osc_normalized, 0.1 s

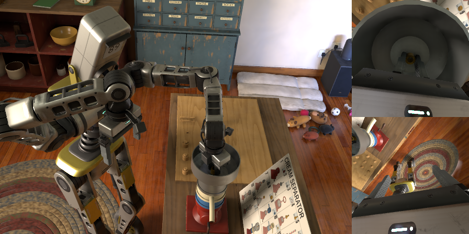R 354 -192 1330, 0 0 -100, 0 -100 0, 110. L 509 102 1069, 5 13 -99, 94 -34 0, 24. Base. Camera 840 -676 2036, -41 63 -66, 82 57 4

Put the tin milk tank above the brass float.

[0.000, 0.000, 0.000, 0.000, 0.000, 0.000, -1.00, 0.008, 0.005, -0.015, 0.000, 0.000, 0.000, 0.73, 0.000, 0.000, 0.000]
